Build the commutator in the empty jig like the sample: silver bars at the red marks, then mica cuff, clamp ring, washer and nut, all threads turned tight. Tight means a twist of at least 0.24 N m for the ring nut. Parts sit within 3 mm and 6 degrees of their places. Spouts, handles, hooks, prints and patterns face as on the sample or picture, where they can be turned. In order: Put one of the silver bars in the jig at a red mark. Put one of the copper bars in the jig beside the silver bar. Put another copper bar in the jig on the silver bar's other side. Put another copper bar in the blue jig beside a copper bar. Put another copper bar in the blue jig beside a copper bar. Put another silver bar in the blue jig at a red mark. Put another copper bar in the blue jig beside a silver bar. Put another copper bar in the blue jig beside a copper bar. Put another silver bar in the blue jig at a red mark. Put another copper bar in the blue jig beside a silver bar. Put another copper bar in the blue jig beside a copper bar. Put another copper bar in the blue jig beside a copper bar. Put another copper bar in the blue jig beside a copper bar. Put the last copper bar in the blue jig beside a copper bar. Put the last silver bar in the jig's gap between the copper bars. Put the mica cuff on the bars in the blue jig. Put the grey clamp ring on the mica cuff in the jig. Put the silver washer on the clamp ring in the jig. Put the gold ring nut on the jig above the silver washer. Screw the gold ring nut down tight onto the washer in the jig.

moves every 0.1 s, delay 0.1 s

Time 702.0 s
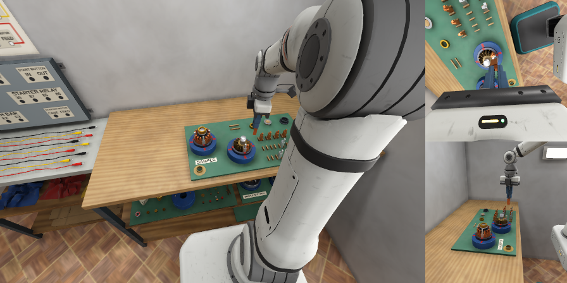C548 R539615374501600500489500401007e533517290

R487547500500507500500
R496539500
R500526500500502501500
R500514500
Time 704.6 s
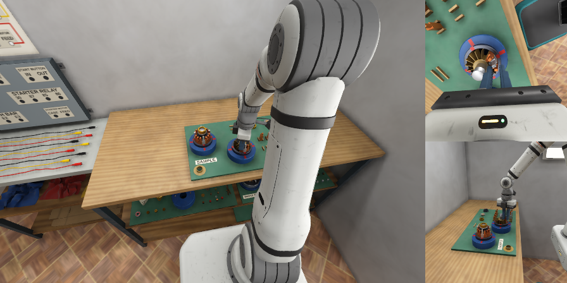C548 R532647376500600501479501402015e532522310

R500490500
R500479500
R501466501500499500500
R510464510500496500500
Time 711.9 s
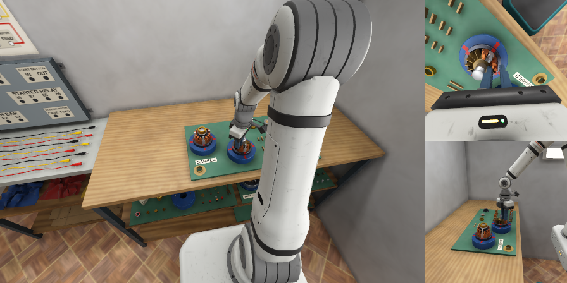C548 R529647378500600501443501418015e530523311

hold
R500496500
R500491500
R500480500500499500500
R501467500
R511464507500495500500
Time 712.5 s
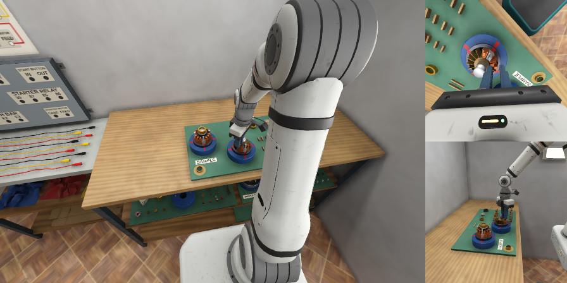C548 R529643378500600501444501417015e530522308

R528472518500488501500
R542486529499481501500
R548498533499477500500
R549506533500476499500
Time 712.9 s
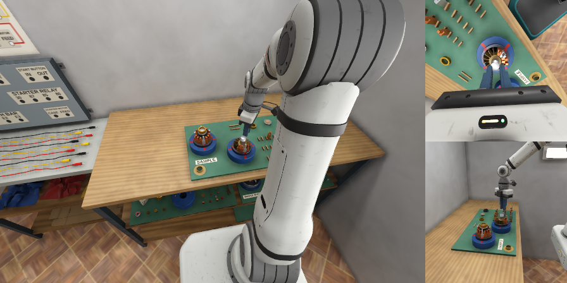C548 R539632384499600501457500410015e534521306

R549511533500475499500
R547517532500475500500
R545524531500475500500
R539530526501478500500
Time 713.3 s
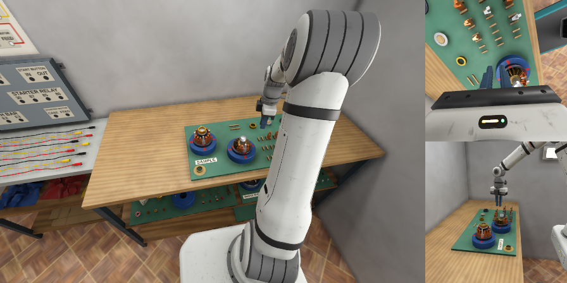C548 R556635396500600500485500401015e542528320

R530534520501482499500
R518531512501487499500
R508524506
R503514502500498500500
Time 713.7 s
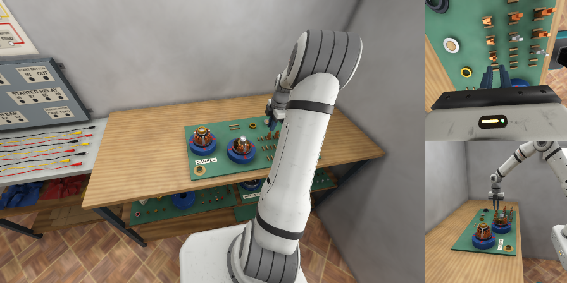C548 R571649406500600500516500401015e549537332

hold
hold
hold
hold
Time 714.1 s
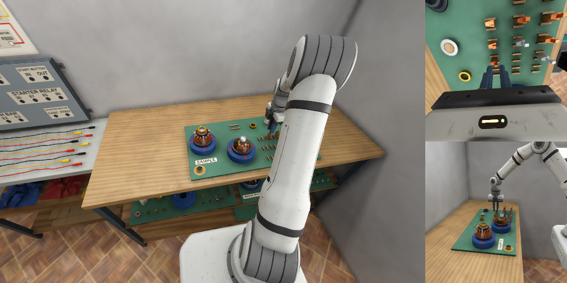C548 R572652406500600500518500402015e550538334

hold
R500505500
R500510499
R500513499
R500510500
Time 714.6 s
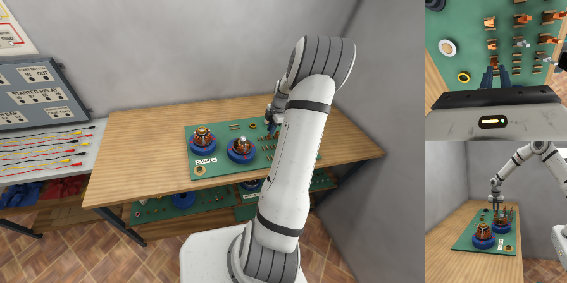C548 R572655406500600500518500402015e550539335

R500506500
hold
hold
hold
R500499500500499500486
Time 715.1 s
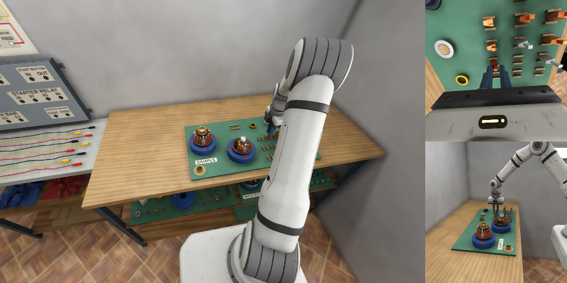C548 R572657406500600500518500402015e551540336

hold
hold
hold
hold
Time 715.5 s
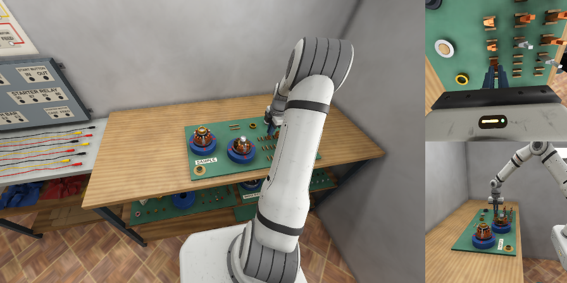C548 R572657406500600500519500402007e551540336

hold
R500497500
R500491500
R499479500500503500500
R498467499500507500500
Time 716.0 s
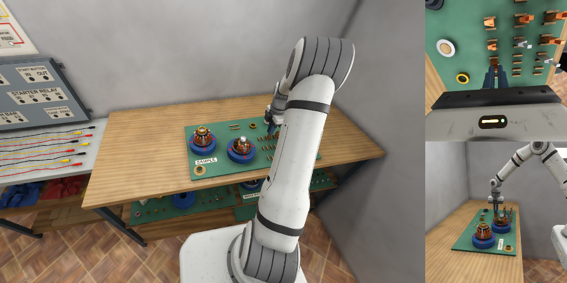C548 R572655406500600500518500402007e550540335

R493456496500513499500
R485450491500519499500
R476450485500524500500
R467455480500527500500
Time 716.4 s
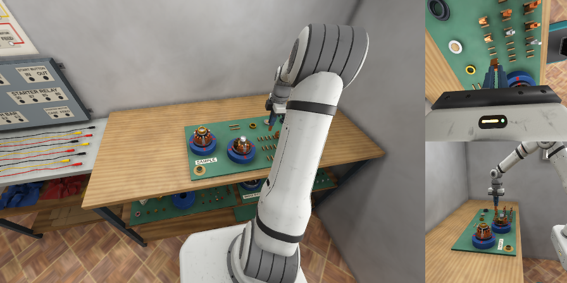C548 R568637404501600500497500400007e547533327

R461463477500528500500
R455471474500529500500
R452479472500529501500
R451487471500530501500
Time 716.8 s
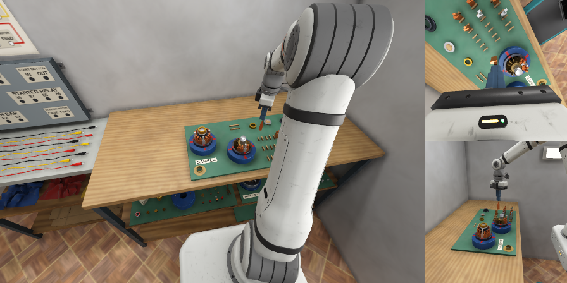C548 R552622394501600501459501409000e539524313

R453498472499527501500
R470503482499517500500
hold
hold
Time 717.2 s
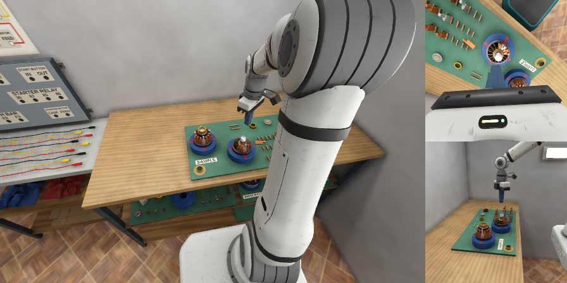C548 R536621386500600500434500425000e533520303

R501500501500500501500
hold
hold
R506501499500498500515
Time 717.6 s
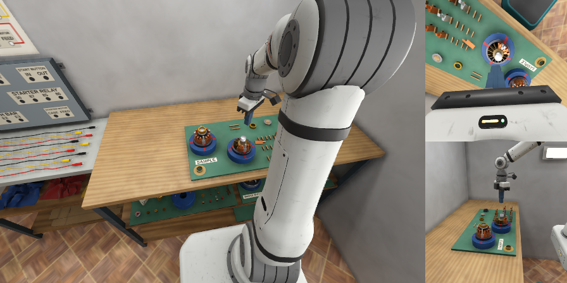C548 R536621386500600500433500426000e533520302

R514502498500495500500
R527507496500490500500
R538512495500485500500
R548519494500478500500
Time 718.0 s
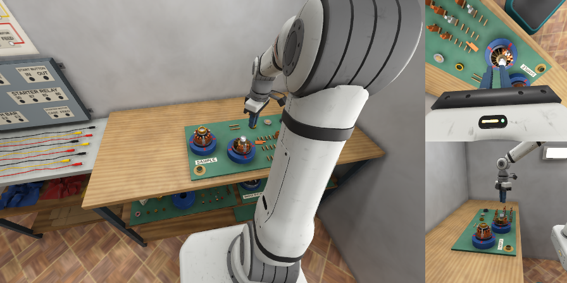C548 R544623384500600500441500420015e534520303

R554524493500473500500
R556528492500471500500
R555530492500470500500
R554531493501470499500
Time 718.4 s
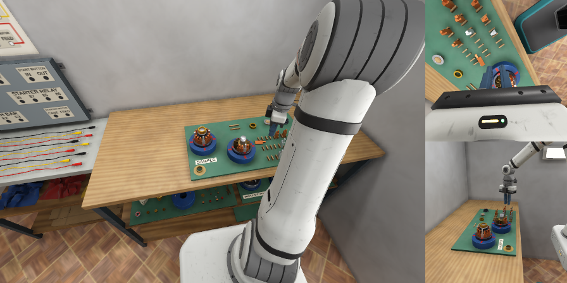C548 R565633381499600500474500403015e541522307

R552532494501472499500
R546532494500476499500
R537530495500481500500
R524524497500488500500
